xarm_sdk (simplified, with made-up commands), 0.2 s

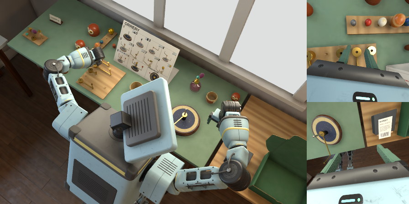R 447 -339 301, -1 0 -100, 0 -100 0, 110. L 512 586 47, 13 43 -89, 96 -27 1, 41. Base. Camera -224 -368 1635, 40 25 -88, 57 -82 2
right.set_servo_cartesian([447.2, -339.5, 301.3, -180.0, 0.7, -0.1])
right.set_gripper_position(850)
left.set_servo_cartesian([512.3, 586.2, 47.4, 179.5, -26.7, 74.6])
left.set_gripper_position(320)
base.move(0.0, 0.0, 0.0)

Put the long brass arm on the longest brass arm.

right.set_servo_cartesian([447.2, -339.4, 301.6, -180.0, 0.7, -0.1])
left.set_servo_cartesian([512.3, 586.2, 33.4, 179.5, -26.7, 74.6])
